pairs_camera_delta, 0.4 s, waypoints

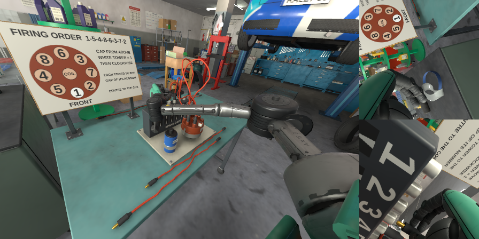R -57 -126 601, 56 -33 76, -81 -40 43, 6, tips 15 36 123, 24 57 125, 6 56 125, -10 43 56, -22 42 51. L -511 1 63, -83 48 27, -14 30 -94, 24, tips 15 -27 124, 24 -66 125, 7 -66 125, -10 -40 66, -21 -39 60. Base. Head -30 22. Camera 1235, 11 -83 -54

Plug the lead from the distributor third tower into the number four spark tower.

R: position x=-1 y=+4 z=+3 rotation rx=-1.1 ry=+1.8 rz=+1.9 grip=-6 thumb thumb_x=+3 thumb_y=+23 thumb_z=-9 index index_x=-2 index_y=-11 index_z=-4 middle middle_x=-1 middle_y=-11 middle_z=-6 ring ring_x=+0 ring_y=+0 ring_z=+0 little little_x=+1 little_y=+0 little_z=+0 | L: position x=+0 y=+0 z=+0 rotation rx=+0.1 ry=+0.1 rz=+0.3 grip=-1 thumb thumb_x=+0 thumb_y=+0 thumb_z=+0 index index_x=+0 index_y=+1 index_z=+0 ring ring_x=+0 ring_y=+0 ring_z=+0 little little_x=+0 little_y=+0 little_z=+0 | base forward=+0 left=+0 turn_left=+0.0 | head pan=+0.2 tilt=+0.0
